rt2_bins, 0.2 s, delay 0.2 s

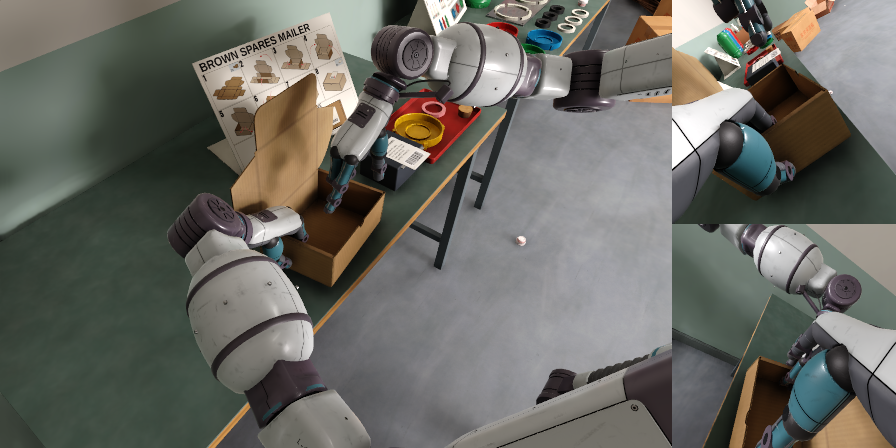R 585 43 975, 1 9 -100, 12 99 9, 83, tips 22 -14 152, 22 125 154, 8 54 93. L 655 166 840, -1 -14 -99, -3 99 -14, 3, tips 23 -50 152, 30 -74 154, 6 -72 154. Base. Camera 246 550 1540, 41 -54 -74, -80 -60 0

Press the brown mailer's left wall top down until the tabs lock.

0 128 128 128 128 128 128 76 128 128 128 128 128 128 128 128 128 128 128 128 128 128 128 254 128 128 128 128 128 128 128 128 128 132 122 128
